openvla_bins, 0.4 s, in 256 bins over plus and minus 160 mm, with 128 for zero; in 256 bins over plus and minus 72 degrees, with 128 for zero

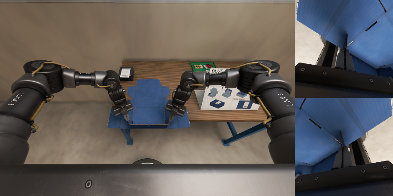R 150 136 699, -17 78 60, 89 39 -24, 2. L -129 134 701, 16 78 61, 90 -37 24, 2. Base. Head 0 54. Camera 711, 0 -59 -81

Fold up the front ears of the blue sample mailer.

110 126 130 129 101 85 0 146 126 129 128 155 171 0 128 128 128 128 128
